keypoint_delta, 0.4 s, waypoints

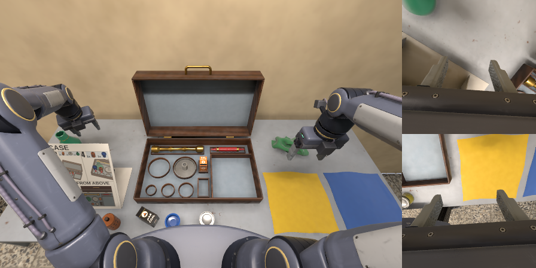R 333 498 304, 0 100 0, 100 0 0, 87. L -475 589 486, -11 97 20, 88 0 47, 65. Base. Head 0 52. Camera 800, 0 78 62, 100 0 0

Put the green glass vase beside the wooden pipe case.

R499500500 L365544523466492529484492503 B500500500
